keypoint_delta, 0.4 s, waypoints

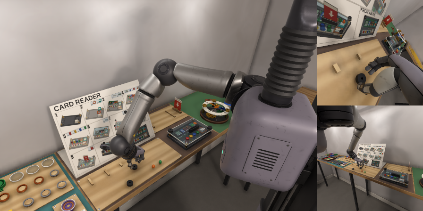R -57 695 662, 0 100 0, 54 0 84, 31, tips 13 17 104, 20 61 105, 5 61 105, -9 34 55. Base. Camera 724, 3 52 85, 100 -6 0

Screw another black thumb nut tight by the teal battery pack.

R501516499496501497501501505t500500500i500500500m500500500r500500500 B500500500
